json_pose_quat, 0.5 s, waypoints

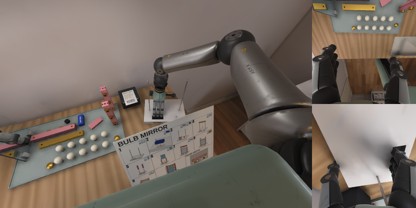R 565 -173 787, -5 7 -100, -94 34 7, 125, tips 0 -70 147, 23 71 146, 0 72 146, -23 74 146. L 333 354 1128, 0 0 -100, 0 -100 0, 126, tips 0 76 145, 23 -74 147, 0 -74 147, -23 -74 147. Base. Head -17 53. Camera 123 -20 1429, 58 -18 -80, -30 -95 0
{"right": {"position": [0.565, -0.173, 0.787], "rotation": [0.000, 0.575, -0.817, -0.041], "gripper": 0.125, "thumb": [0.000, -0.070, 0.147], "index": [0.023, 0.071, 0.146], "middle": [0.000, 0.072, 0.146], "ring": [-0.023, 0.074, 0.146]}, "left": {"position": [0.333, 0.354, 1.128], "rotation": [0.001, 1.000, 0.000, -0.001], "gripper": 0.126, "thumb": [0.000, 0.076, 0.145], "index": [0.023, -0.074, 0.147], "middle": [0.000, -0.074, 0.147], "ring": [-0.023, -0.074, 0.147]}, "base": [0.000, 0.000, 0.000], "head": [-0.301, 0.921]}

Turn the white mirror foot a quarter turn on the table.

{"right": {"position": [0.577, -0.182, 0.787], "rotation": [-0.002, 0.526, -0.849, -0.038], "gripper": 0.110, "thumb": [0.000, -0.040, 0.152], "index": [0.023, 0.050, 0.151], "middle": [0.000, 0.048, 0.151], "ring": [-0.023, 0.046, 0.151]}, "left": {"rotation": [0.001, 1.000, 0.000, 0.000]}, "head": [-0.300, 0.919]}
